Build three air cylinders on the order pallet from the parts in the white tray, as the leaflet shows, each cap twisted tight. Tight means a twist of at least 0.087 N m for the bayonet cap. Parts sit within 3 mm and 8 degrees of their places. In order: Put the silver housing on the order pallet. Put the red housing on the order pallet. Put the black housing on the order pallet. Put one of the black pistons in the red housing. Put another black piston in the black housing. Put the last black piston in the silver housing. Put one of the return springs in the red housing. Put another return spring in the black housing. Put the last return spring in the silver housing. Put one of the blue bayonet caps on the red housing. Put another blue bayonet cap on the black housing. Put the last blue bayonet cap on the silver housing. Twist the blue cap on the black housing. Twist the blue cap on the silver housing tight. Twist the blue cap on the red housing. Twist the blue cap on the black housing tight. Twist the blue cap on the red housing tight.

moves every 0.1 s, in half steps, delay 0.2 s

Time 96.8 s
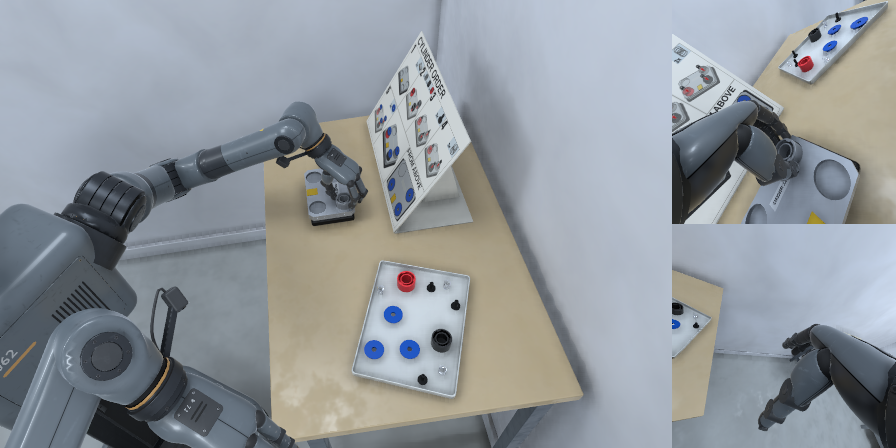C551 R463647294500600500589500455096t517487622i529606623m506607625r482607621e394641238 L490712446500600500411500545033t517479623i526430624m506430624r487458556e386693452

L500500500i500499500m500499500
Lt500501500i500499500m500498500
Lt500501500i500498500m500498500
Lt500502500i500497500m500497500
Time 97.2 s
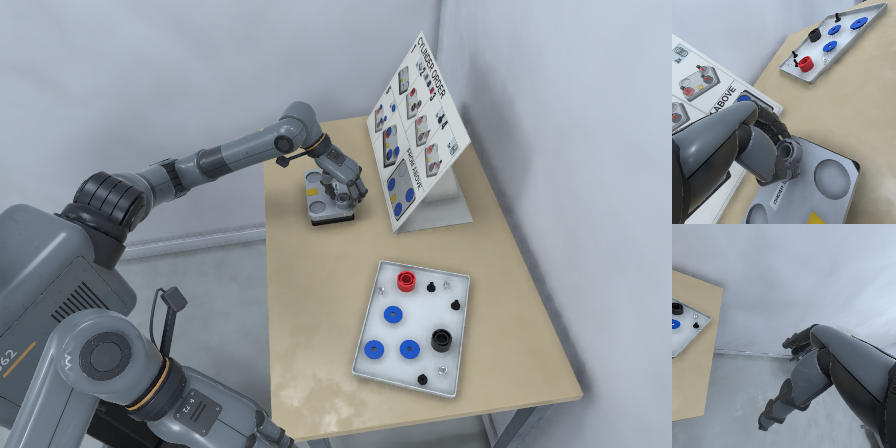C551 R462647294500600500589500455096t517487622i529606623m506607625r482607621e394641238 L490712446500600500411500545036t517481624i526429625m506428625r487458556e386693452

Lt500505500i501494500m500494500r500501504
Lt500503500r500501505
Lr500501505
Lr500501506
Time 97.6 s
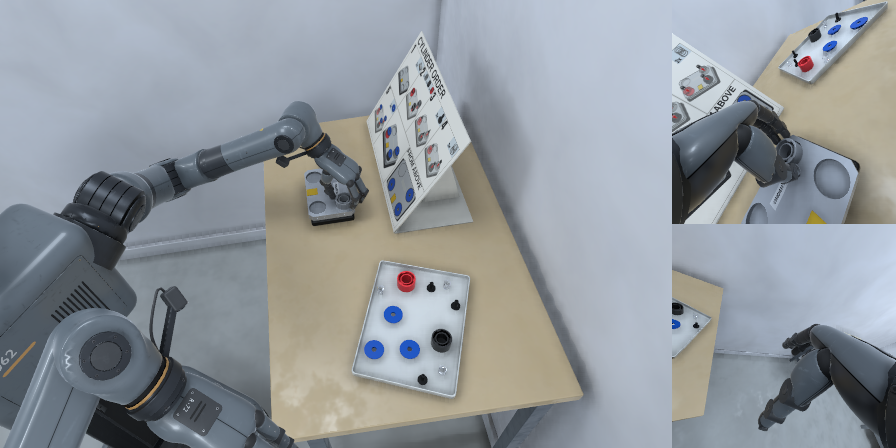C551 R462647294500600500589500455096t517487622i529606623m506607625r482607621e394641238 L490712447500600500411500545044t517484624i526424625m506424625r487459558e386693452

L501488499r500501505
L503466494
L512458478t500504500i500495500m500495500r500500502
L528468452500496500500
